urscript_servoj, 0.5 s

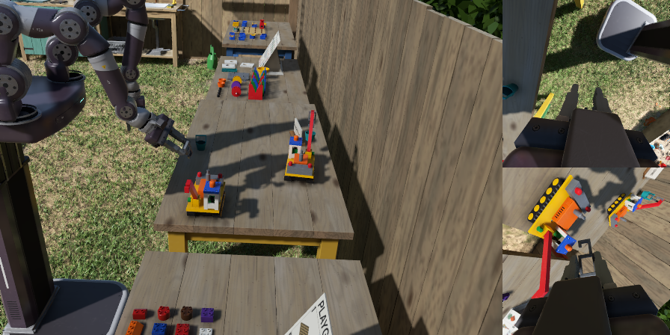R joints -17 7 77 77 1 -30 -131, 514 -51 1051, 73 22 -65, 29 76 58, 31. L joints 20 39 20 135 0 -13 -98, 270 267 982, -1 0 -100, -98 -22 1, 30. Torso joints 876. Base. Camera 731 -1385 1677, 1 89 -46, 100 1 4
servoj([-0.2963, 0.1137, 1.3444, 1.3407, 0.0124, -0.5229, -2.2777]) # right
rq_move(172) # right
servoj([0.3554, 0.6754, 0.3424, 2.3599, 0.0014, -0.2319, -1.7053]) # left
rq_move(173) # left
set_torso([0.876])
set_base([0.000, 0.000, 0.0000])

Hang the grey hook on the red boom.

servoj([-0.1062, 0.3377, 1.6175, 1.0718, -0.0154, -1.3980, -2.3050]) # right
rq_move(255) # right
servoj([0.3537, 0.7135, 0.2621, 2.4088, 0.0041, -0.2386, -1.7060]) # left
set_torso([0.873])
set_base([0.000, 0.000, 0.0004])
